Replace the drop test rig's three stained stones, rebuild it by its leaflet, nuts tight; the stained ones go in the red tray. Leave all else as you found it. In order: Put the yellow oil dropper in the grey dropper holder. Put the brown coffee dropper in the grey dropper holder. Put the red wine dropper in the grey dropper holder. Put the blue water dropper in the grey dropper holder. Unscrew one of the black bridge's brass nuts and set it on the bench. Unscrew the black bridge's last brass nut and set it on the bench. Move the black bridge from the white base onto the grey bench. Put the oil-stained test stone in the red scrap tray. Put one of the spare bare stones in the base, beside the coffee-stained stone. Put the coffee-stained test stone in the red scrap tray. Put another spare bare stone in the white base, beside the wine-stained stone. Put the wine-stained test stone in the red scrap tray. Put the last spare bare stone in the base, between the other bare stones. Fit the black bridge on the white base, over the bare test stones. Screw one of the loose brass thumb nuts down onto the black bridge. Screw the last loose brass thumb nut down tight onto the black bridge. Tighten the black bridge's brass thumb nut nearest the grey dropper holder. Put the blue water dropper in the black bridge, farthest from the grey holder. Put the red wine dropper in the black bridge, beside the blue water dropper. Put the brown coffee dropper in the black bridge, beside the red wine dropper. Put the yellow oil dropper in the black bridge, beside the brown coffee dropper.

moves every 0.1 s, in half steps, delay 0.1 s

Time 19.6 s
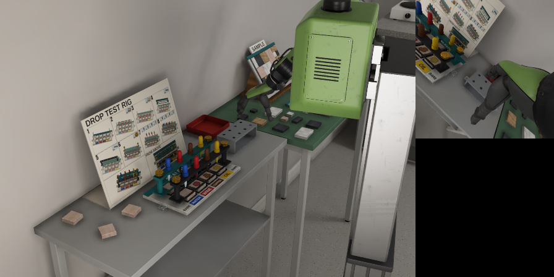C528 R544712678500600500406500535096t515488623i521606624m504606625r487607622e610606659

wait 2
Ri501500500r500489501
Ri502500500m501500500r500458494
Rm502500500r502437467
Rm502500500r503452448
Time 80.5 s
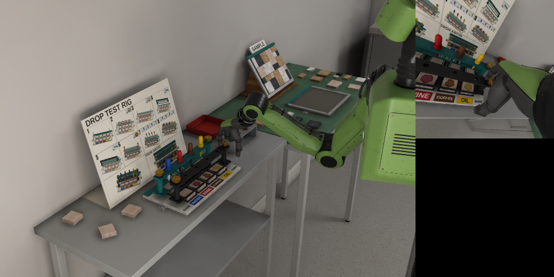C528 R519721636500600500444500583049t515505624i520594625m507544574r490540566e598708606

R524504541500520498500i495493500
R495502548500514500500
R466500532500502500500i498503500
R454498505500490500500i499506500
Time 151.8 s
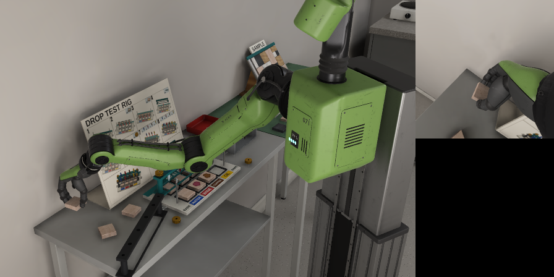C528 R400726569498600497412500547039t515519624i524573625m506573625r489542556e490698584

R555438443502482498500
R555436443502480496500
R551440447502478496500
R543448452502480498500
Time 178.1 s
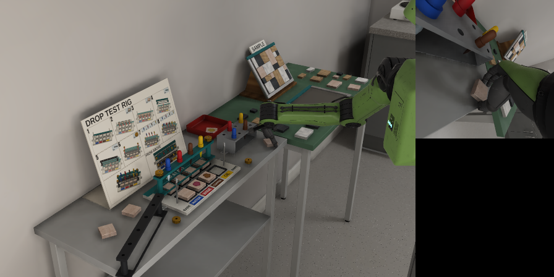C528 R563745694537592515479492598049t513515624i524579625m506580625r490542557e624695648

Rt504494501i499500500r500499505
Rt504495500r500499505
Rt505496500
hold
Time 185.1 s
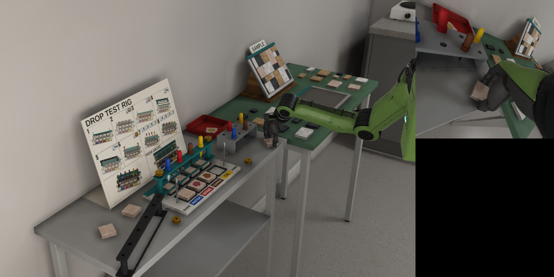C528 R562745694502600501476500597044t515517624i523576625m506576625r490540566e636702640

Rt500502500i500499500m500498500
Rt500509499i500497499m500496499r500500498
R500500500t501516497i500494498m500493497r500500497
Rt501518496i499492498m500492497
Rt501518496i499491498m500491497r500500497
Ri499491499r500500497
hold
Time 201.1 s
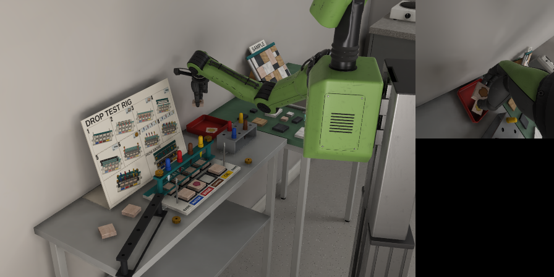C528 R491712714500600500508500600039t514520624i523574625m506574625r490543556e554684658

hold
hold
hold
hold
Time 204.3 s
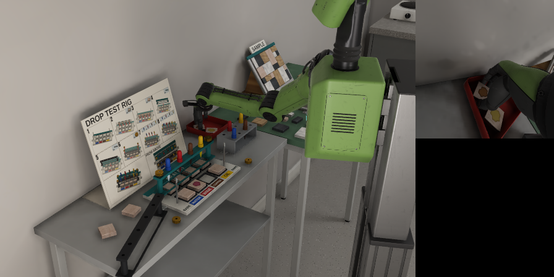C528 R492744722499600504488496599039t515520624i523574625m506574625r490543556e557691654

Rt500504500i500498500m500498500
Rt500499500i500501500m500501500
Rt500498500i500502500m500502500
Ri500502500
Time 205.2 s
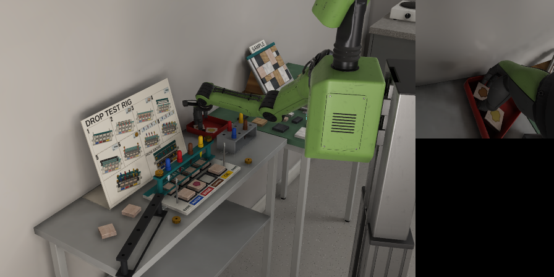C528 R492743722499600504488496599044t515517624i524577626m506576625r490543556e557691654

R500398500500518500500t500495500r500498507
R500392496500518500500r500499505
R499392480500514500500r500499504
R501404456500510500500
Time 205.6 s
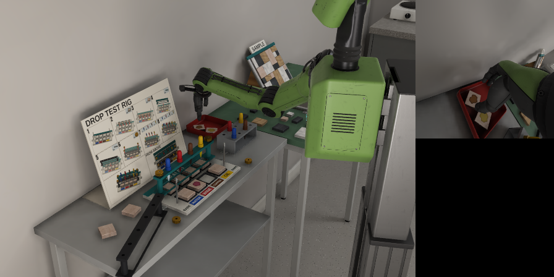C528 R492726722499600505498495600056t515511624i524582626m506582625r490541563e557687657

R500436424498502498500
R500466400498494498500
R501488386498486498500
R499494384498480498500
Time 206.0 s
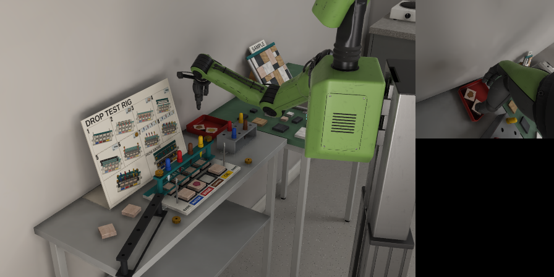C528 R492711708499600505501495600056t515511624i524582626m506582625r490540566e558688657

R499498384498474498500
R495498385496468498500
R490500391496462498500
R486498399498460498500
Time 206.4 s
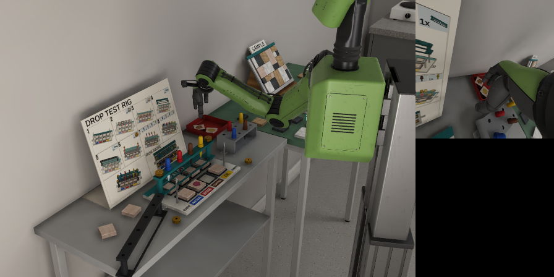C528 R492710685499600504484496599056t515511624i524582626m506582625r490540566e563696651

R483500409498460498500
R479498417498460498500
R475498420498460498500
R470496424498460498500
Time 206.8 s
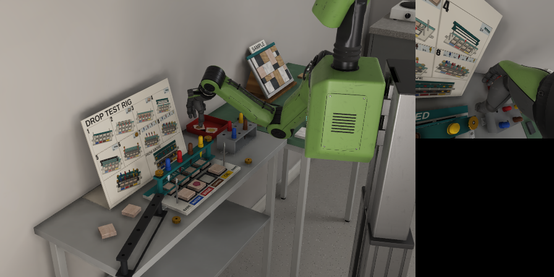C528 R489709667499600503457497590056t515511624i524582626m506582625r490540566e562702643

R466496426498460498500
R462496428498460500500
R456496427498460500500
R452496427498462500500
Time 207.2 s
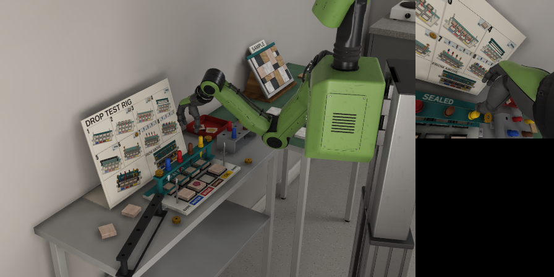C528 R483708652500600502433498574056t515511624i524582626m506582625r490540566e557707634

R446494429498462498500
R440494428498460498500
R432494428498460500500
R428494428498462500500
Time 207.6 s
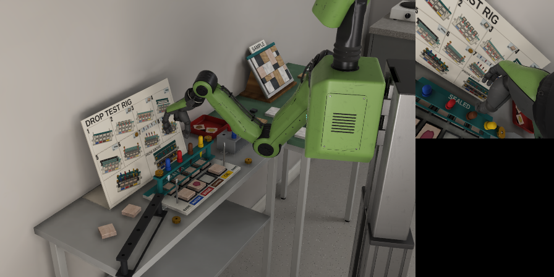C528 R472707638500600501415500553056t515511624i524582626m506582625r490540566e548707622

R430494434498466500500
R439494442498472502500
R464498464498484502500
hold
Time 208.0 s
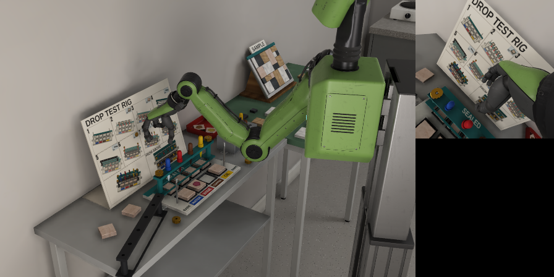C528 R458706625501600500405501531056t515511624i524582626m506582625r490540566e537704611

hold
hold
R500500500500500500500 B499500505
B497500519
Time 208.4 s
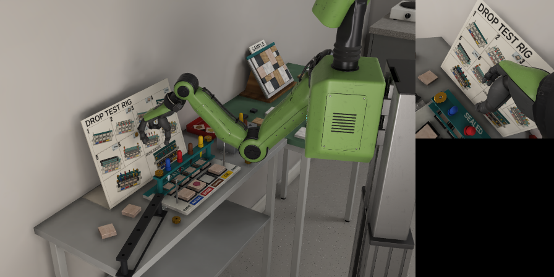C528 R457706623500600500404500529056t515511624i524582626m506582625r490540566e536704609

R500500498 B494500538
R500498496 B492500554
B491499561
B491499559
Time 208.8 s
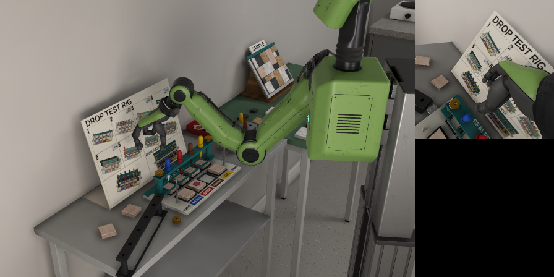C528 R453706610500600500402500520056t515511624i524582626m506582625r490540566e533704603

B493500547
B495500529
hold
R500502502
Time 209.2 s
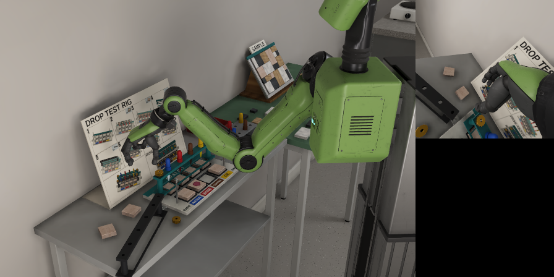C528 R449706589500600500400500506056t515511624i524582626m506582625r490540566e529704594

hold
hold
hold
hold
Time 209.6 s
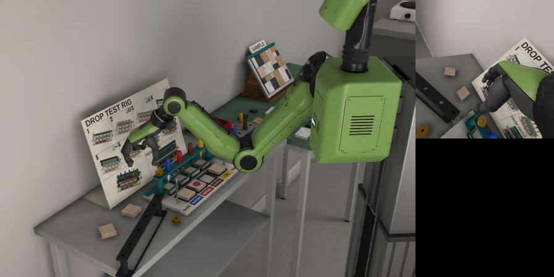C528 R449706589500600500400500506056t515511624i524582626m506582625r490540566e529704594

R481522477500490500500t500499500i500501500m500501500
R460546456502480500500
R448562437502474500500m500501500
R444566431502474502500
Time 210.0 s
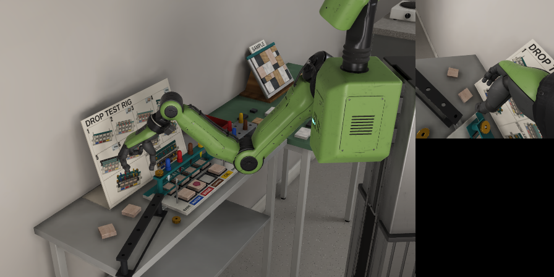C528 R445711585501600500400501499058t515511624i524583626m506583625r490540566e529703591

R442570429502474502500
R442570431502476502500
R442568431502478502500
R444568431502480502500
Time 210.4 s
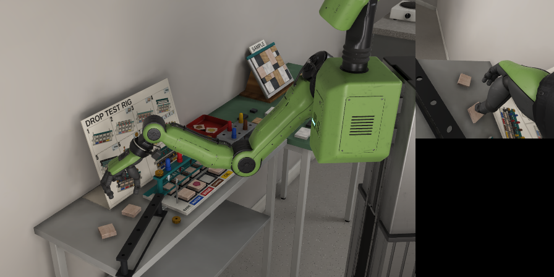C528 R434724571500600502402501482058t515510624i524583626m506583625r490540566e525700583

R451558439502484502500
R461544452502488502500
R478524473
hold
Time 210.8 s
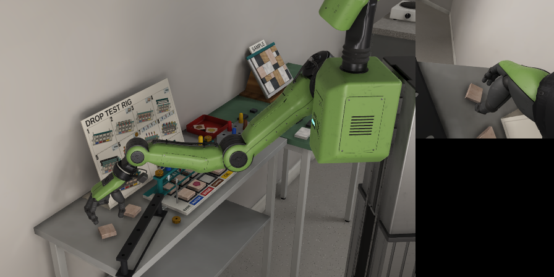C528 R423736559500600504404501470058t515510624i524583626m506583625r490540566e518692578

hold
hold
hold
hold
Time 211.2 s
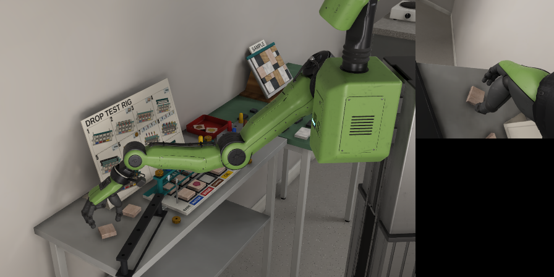C528 R422737558499600503405500470058t515510624i524583626m506583625r490540566e517691577

hold
R500516500498502500500
R502532500
R502540500500502500500
R500534500500502500500
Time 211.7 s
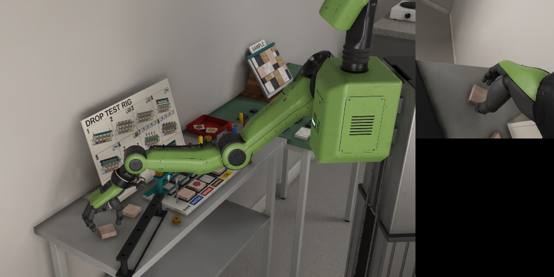C528 R423741558499600503404500471058t515510624i524583626m506583625r490540566e517691577

R500520500
hold
hold
Rt500505500i500496500m500496500
Ri500495500m500495500
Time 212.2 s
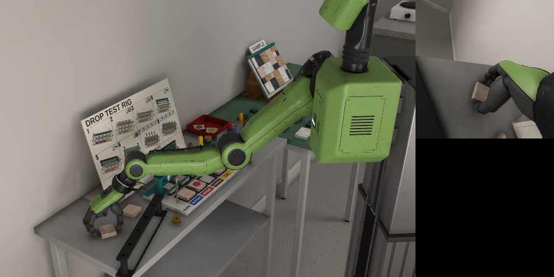C528 R423745558499600503404500471058t515510624i524583626m506583625r490540566e517691577

Rt500505500i500495500m500495500
Rt500504500i500495500m500495500
Rt500504500i500495500m500495500
Rt500504500i500495500m500495500
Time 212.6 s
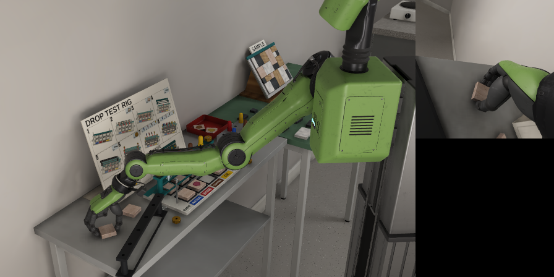C528 R423745558499600503404500471045t515516624i524576626m506576625r490540566e517691577

Rt500499500i500494500m500499500
Ri500494500
Rt500504499i500499499m500498499
Rt501513498i500498499m500494498r500501498
